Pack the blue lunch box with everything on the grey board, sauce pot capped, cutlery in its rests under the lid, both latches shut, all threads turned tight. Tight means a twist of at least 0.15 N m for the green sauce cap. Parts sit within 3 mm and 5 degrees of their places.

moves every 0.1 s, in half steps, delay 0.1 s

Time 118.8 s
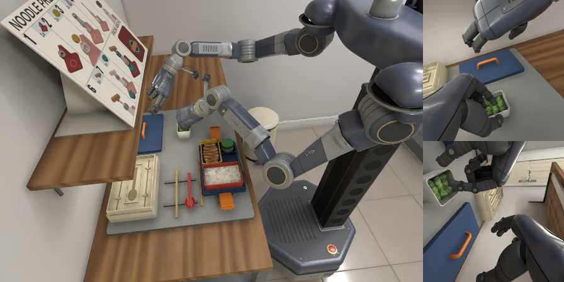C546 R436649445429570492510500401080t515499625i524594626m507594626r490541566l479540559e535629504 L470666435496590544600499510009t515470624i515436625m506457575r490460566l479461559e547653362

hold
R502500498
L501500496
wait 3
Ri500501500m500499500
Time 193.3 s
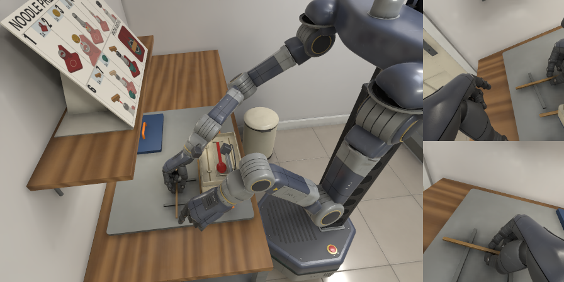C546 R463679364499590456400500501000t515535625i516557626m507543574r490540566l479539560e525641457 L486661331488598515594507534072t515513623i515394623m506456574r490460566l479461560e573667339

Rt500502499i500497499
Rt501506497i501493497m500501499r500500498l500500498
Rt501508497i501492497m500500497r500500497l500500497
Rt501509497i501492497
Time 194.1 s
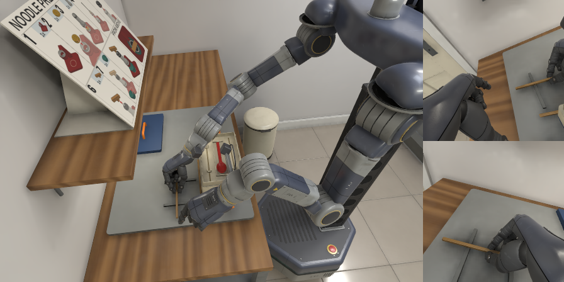C546 R463679364499590456400500501000t515537624i516554626m507543570r490540562l479539556e525641457 L486661331488598515594507534072t515513623i515394623m506456574r490460566l479461560e573667339

hold
Rm500500497r500501498l500501498
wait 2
R507480507500500502500t501508498m500501499r499501499l500501499 Lt500496502i500504502
R514462512499500504500 Lt500491502i500508502
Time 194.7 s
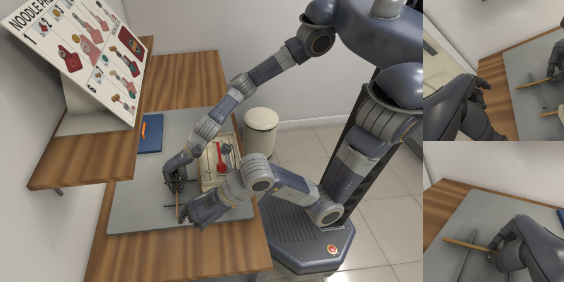C546 R463678364499590456400500501000t515537624i516554626m507543565r491541559l479540553e525641457 L486661331488598515594507534072t515512623i515394623m506456574r490460566l479461560e573667339

R530450525500500510500e503502533 Lt500490503i500510503l500500499
R548444540499500516500e511512548 Lt500494501i500506501l500499500
R561440550499500520500 Lt500496500i500505500l500500501
R568440555499500522500 Lt500494499i500506499l500500501
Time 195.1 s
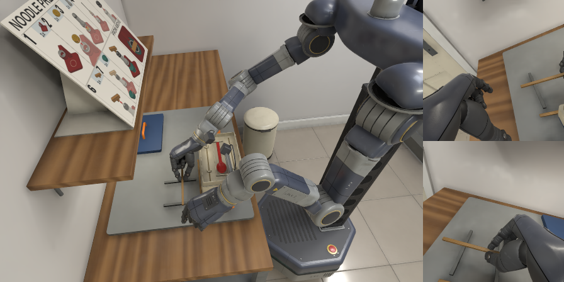C546 R470667370491589456401490501000t515537625i516554626m507544565r490542558l479541552e526643464 L486661331488598515594507534058t515503625i515404626m506456574r490460566l479461559e573667339

R570440558499500522500 Lt500493498i500505498
R568446557499498522500e540526553 Li500505497
R564470555499498522500e549530550 Lt500495496i500506493
R555494547497500518500e560536544 Lt500493490i500509486
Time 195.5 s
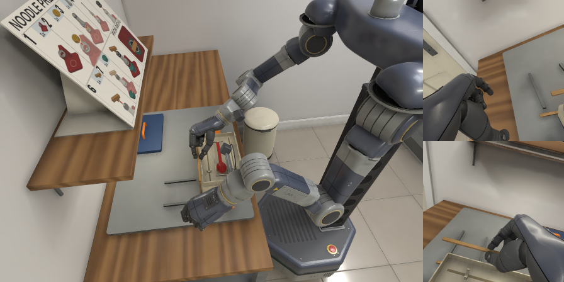C546 R484655383475586454404473501000t515537625i516554626m507544565r490542558l479541552e535649476 L486661331487598515594507534047t515496623i515412623m506456574r490460566l479461560e573667339

R534516528498500510500e550530528 Lt501491485i500504492
R515528508499500504500e532518513 Lt500495490i500503492
R504520501 Lt500497495i500500499
R502506500 Lt500498501i501505497m500500499r500499499l500500499
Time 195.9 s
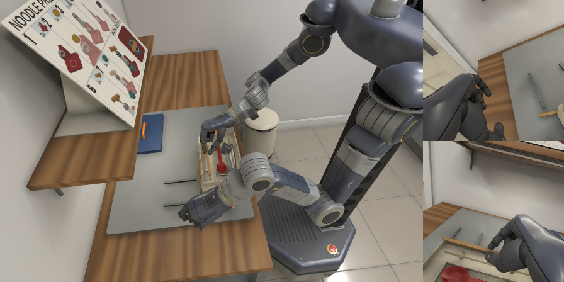C546 R490658388470583453406466502000t515537625i516554626m507544565r490542558l479541552e545656482 L486661331487598515594507534034t516487610i515419612m506456574r490460566l479461560e573667339

Lt500499498i500501497m500500501r500499500
Lt500498500i500502500m500500499
R502502500 Lt500496499i500502500m500500497r500500497l501500497
R502514500 Lt500500499i500499500m500500501r500500501l501500500
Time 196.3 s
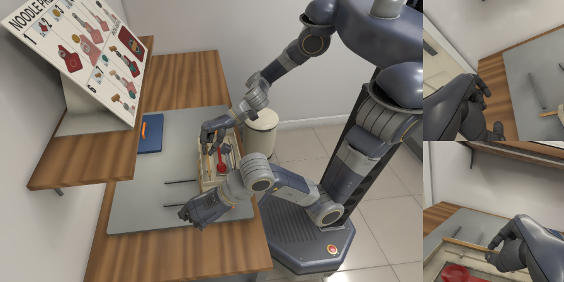C546 R490658388470583454406467502000t515537625i516554626m507544565r490542558l479541552e546656483 L486661331487598515594507534031t515485610i515421610m506456574r490459566l478461559e573667339

R502524500 Lm500500501l500500501
R502524500 Li500498499m500500502r500500502
R502520502 Ll500500501
R502510502 Lt500501500
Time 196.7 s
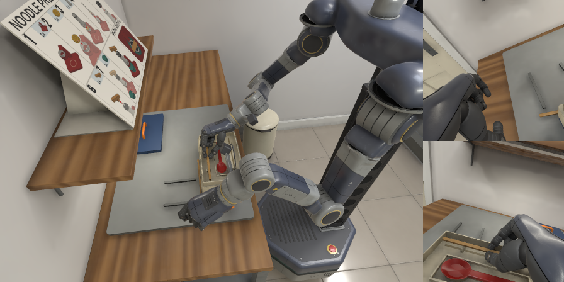C546 R490663388470583454406467502000t515537625i516554626m507544565r490542558l479541552e549658483 L486661331488598515594507534032t516485608i516421609m506456574r490459566l479461560e573667339

R502502500
hold
hold
Rt500506498i501493498 L499518522t500497498i500503498
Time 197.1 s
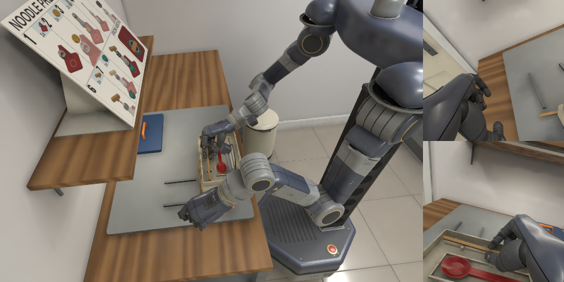C546 R490664388470583453406467502000t516538624i516555626m507544565r490542558l479541552e550658483 L486661331487598515594507534032t516486608i516421609m506456574r490459566l479461560e573667339

R500500500t500502499i500498499 L496538548t500497500i500503500m500500499r500500499l500500499
Rt500499500i500501500 L495554568498500500500t501497498i501503498m500500501r499500500l501500500
R502498500t500498500i500502500 L496560576t501497499i501503499l501500500
Rt500496500i500503500 L498554566i501503499m500500501l500500501
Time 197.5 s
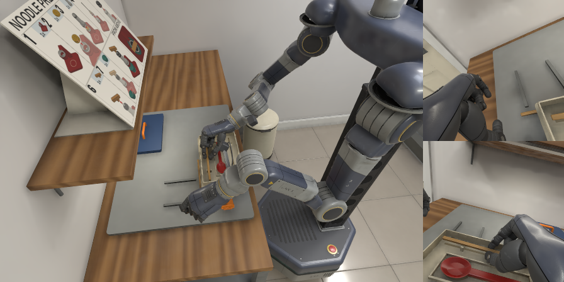C546 R490664388470583454406467502000t516538624i516556626m507544565r490542558l479541552e549658483 L485671343488598514594507534028t516483607i516424608m506456574r490460566l479461559e577669343

R500494502t500495500i500503499 L498540548t500495499i500505500
R495478505502500500500 L500520526t500496500
R484462514504500501500t500498500i499503500m500500502r500499502l500499501 L501506508t501493500i500505500r501500500
R459464530508502501500m500498504r500500503l500498503e461466516 Lt501493500i501505500
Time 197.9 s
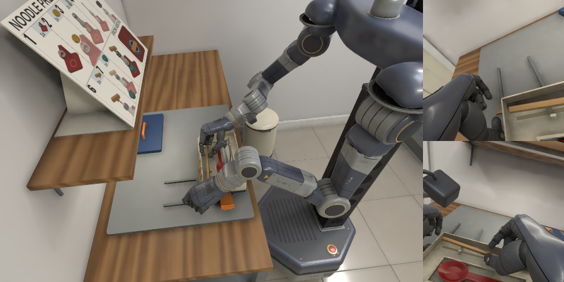C546 R489661389470584454406467501004t515533624i516559625m507544565r490542558l479541552e548657483 L484678351488598514594507534020t516478606i517429607m506456575r489460566l478461560e582670347

R434474548514502504500m500498504r500500504l501497503 Lt501495500i501505500
R422486558515502504500m500499504r500500504l500499505 Lt500494500i500505500
R420494560515504504500i500499500m500499503r500501503 Lt500501500i500505500
R422498558515504504500m500500502r500500502e479464527 Lt500499500
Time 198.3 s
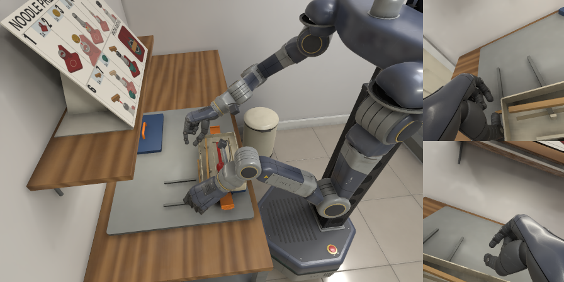C546 R474656400467587463407464500004t516533624i515561626m507543570r490541563l478539557e541650488 L484678351488598514594507534010t517471607i517435608m506456575r490459566l479461560e582670347

R422498558515502504500m499500502r500500502l501500502e478462527 Lt500499500
R422498558515502504500m499500502e478464521 Lt500498500i500501500
R420498558515504504500e479466517 Lt500499499i500503499m500500499r500500499l500500499
R420498558515504504500m500501502r500499501e480464513 Lt500499500i500500501r499500500
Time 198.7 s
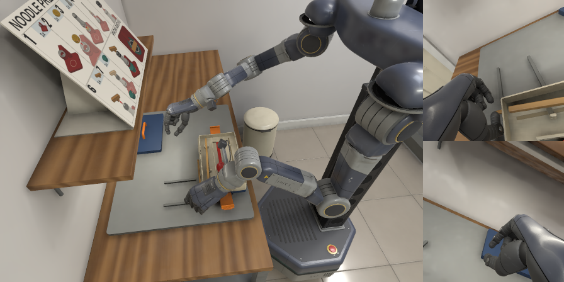C546 R455656413464590475408462497003t516533624i515560626m506542572r490541565l479539559e536642493 L484678351488598514594507534008t517470607i518437608m506456575r490459566l479461560e582671347

R422498556515502504500e480464511 Lt500498499i500502499r500500499
R422498556515502504500e479464507 Lt500499500i500499500r500500501
R422498556515502504500m500501501e478466500 Lm500500501
R422502556515502504500e476468496
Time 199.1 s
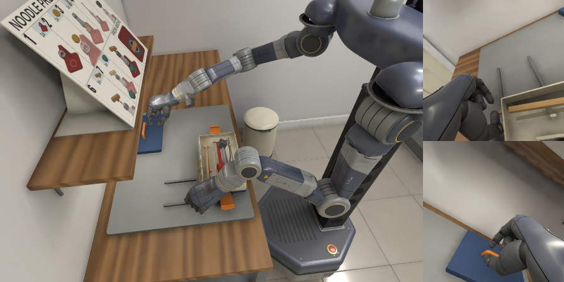C546 R437657426461591486409460494004t516533624i516560626m506543574r490541566l479539559e532634496 L484678351488598514594507534006t517468606i518438607m506456574r490460566l478461559e582670347

R427508553514502504500e479472493
R447518538510502504500e486488488
R470526524506502503500e494500489
R490520511504502503500
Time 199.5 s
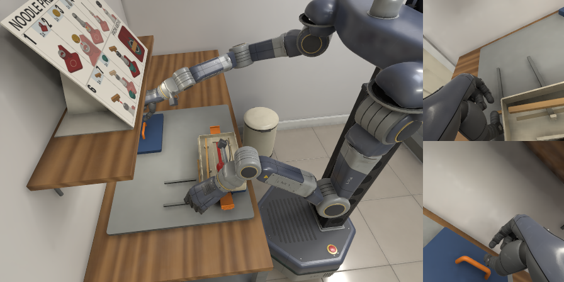C546 R423660437459591495409459492004t516533624i516560626m506544574r490540566l479539559e527628494 L484678351488598514594507534006t517468606i518438607m506456575r490460567l478461559e582670347

hold
hold
hold
hold
hold
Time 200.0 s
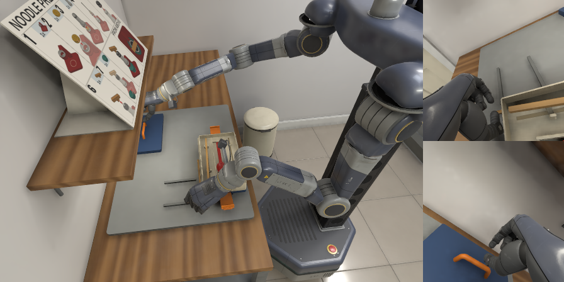C546 R422662438458591496410458492004t516533624i516560626m506544574r490540566l479539559e527629494 L484678351488598514594507534006t517468606i518438607m506456575r490460567l478461559e582670347

R502498498
R503498496 L502500498
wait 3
Rt499499501i500503501m500500501
Rt499490502i500514502m499501510
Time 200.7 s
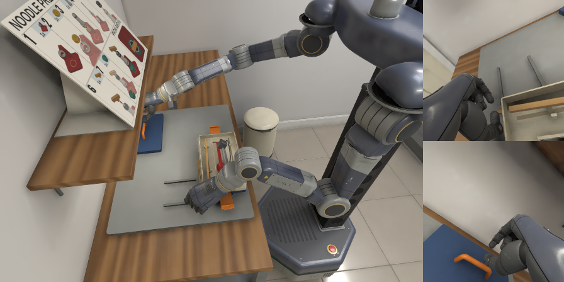C546 R422662437458591496410458492004t516533624i515560626m506544574r490540566l479539559e527629493 L484678351488598514594507534006t517468606i518438607m506456575r490460567l478461559e582671347

Rt499474502i503528502m498513533
Rt500462499i506536499m499543547
Rt501464497i506529498m499557539
Ri506520496m502545518
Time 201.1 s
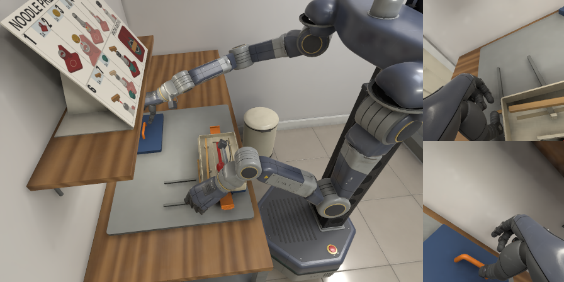C546 R422662437458591496410458492061t515504626i519592627m504566617r490540566l479539559e527629493 L484678351488598514594507534006t517468606i518438607m506456575r490460567l478461559e582671347

Rm502524502
Rt500497499m502511500
hold
Rm500504500 L500506500
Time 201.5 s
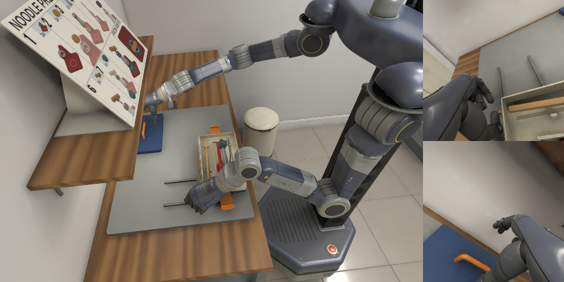C546 R422662437458591496410458492096t515488623i524606624m506604625r490540566l479539559e527629493 L484678351488598514594507534006t517468606i518438607m506456575r490460567l478461559e582671347

L500520498
L502528498
L502526498
L502518500
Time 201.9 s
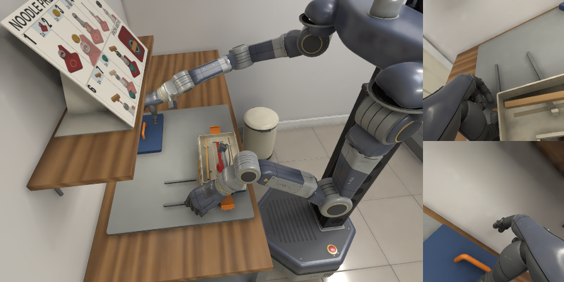C546 R422662437458591496410458492096t515488623i524606624m506606625r490540566l479539559e527629493 L484683351488598514594507534006t517468606i518438607m506456575r490460567l478461559e584671348

hold
L502502500
Lt500496501i500504501
hold
Li500505500
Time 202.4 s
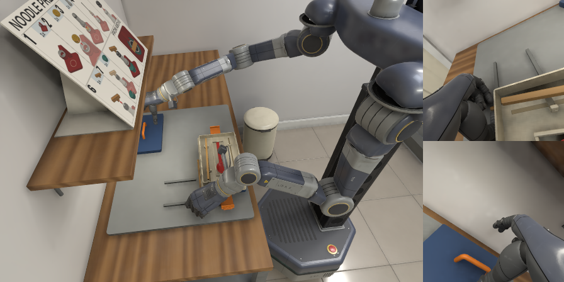C546 R422661437458591496410458492096t515488623i524606624m506606625r490540566l479539559e527629493 L484684351488598514594507534006t517468606i518438608m506456575r490460567l478461559e585671348

Li501506499
Lt501498500i501506500
Lt501497500i501505500
Lt500501500i500501500
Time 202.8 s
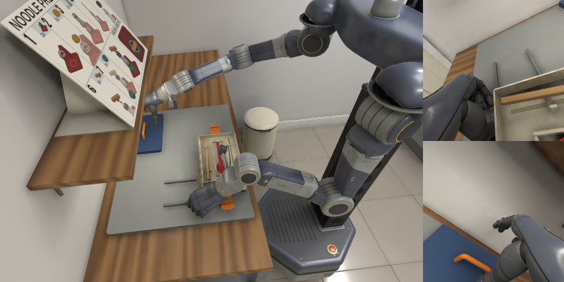C546 R422661437458591496410458492096t515488623i524606624m506606625r490540566l479539559e527629493 L484684351488598514594507534000t517465606i519445608m506456575r490460567l478461559e585671348

Lt500499499i500502498m500500499r500500498
Lt500498498i500503497m500500497r500500497l501500497
hold
Lt501496499i501503499m500500497r500500497
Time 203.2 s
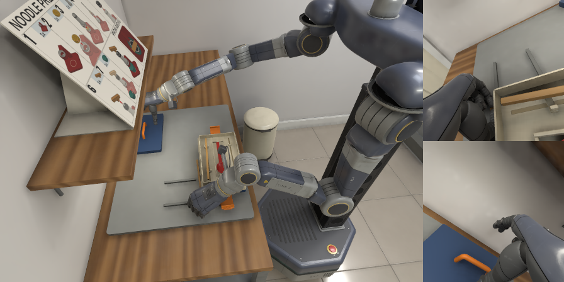C546 R422662437458591496410458492096t515488623i524606624m506606625r490540566l479539559e527629493 L484684351488598514594507534000t517465605i519446607m506456573r490460564l479461558e585671348

Lm500500497r500500497l501500498
Lm500500497l500500498
Lt500497499i500504498m500500497r500500497l500500498
hold
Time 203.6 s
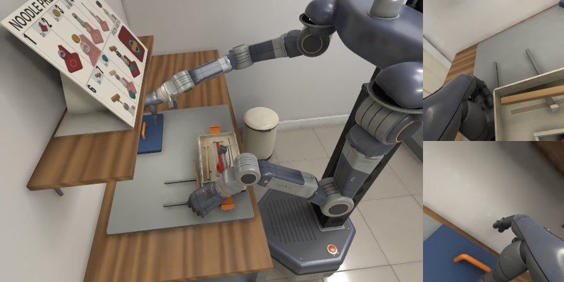C546 R422661437458591496410458492096t515488623i524606624m506606625r490540566l479539559e527629493 L484684351488598514594507534000t518464606i519447608m507456569r490460561l479461555e585671348

Lm500500497r500499497l500499498
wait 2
Lm500499498r499499499l500499499
L502496498
L501492496500502500500
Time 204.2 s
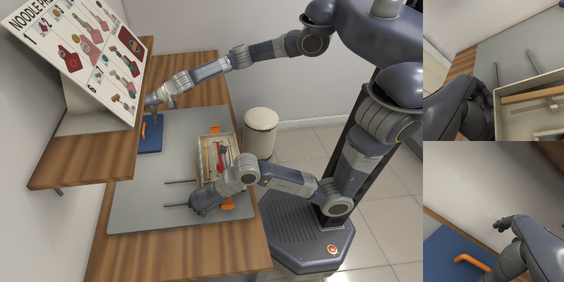C546 R422661437458591496410458492096t515488623i524606624m506606625r490540566l479539559e527629493 L484684351488598514594507534000t518464606i519447608m507456565r490459558l479459552e585671348

L501492480500504500500t500497499i500503499
L504496464500504500500t500498499i500502499m500500501r500500501l500500501
L504498452500506500500m500501502
L505498446500508500500m500501503r500500502l501500502
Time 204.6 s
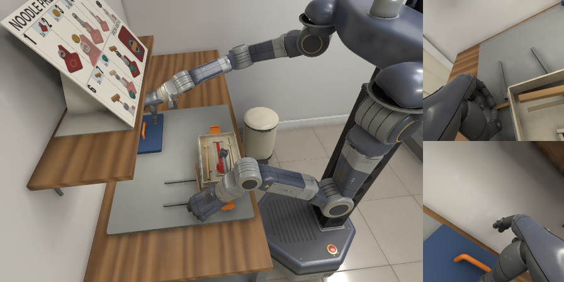C546 R422662437458591496410458492096t515488623i524606624m506606625r490540566l479539559e527629493 L484683346489598514595507531000t517464606i519447608m507455565r490458558l478459553e585671348

L505498444500508502500
L505500446500508502500
L503500446500508500500
L503500446500508500500
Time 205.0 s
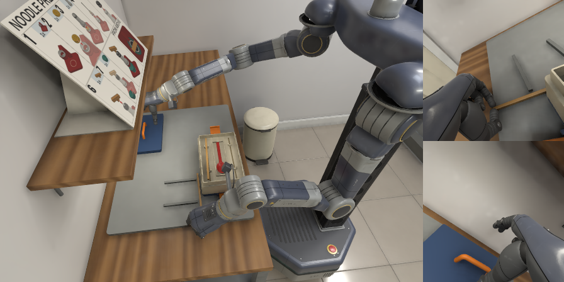C546 R422661437458591496410458492096t515488623i524606624m506606625r490540566l479539559e527629494 L485683334489598515597507525000t517464606i519447608m507456567r490458560l479459554e584671346

L503502454500508500500
L504504464500506500500
L503502480
hold
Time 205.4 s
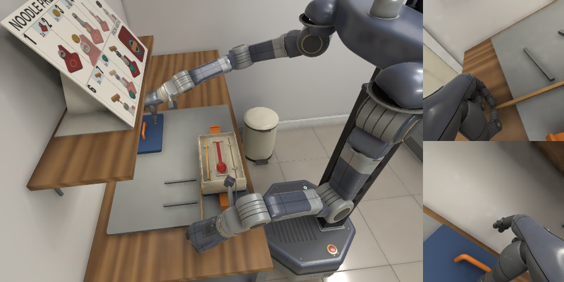C546 R422661437458591496410458492096t515488623i524606624m506606625r490540566l479539559e527629494 L485684324490598516598507520000t517464606i519447608m507456567r490458560l479459554e582670343

L502498500
hold
hold
hold
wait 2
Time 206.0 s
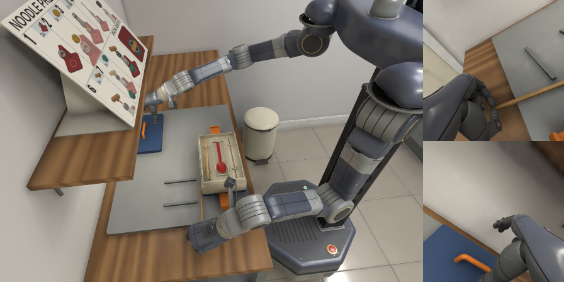C546 R422661437458591496410458492096t515488623i524606624m506606625r490540566l479539559e527629494 L485684324490598515598507520000t517464606i519447608m507456567r490458560l479459554e582670343

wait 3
Rt500504501i500496501m500498500 Lt500498500
Rt500508502i500495501 L502498500t500499500i500501500
Rt500512503i500493502m500496501r500500498l500501498 L502496500t500501500i500499500
Rt499507500i500493500m500493500r500500501l500501500 Lt500502500i500498500
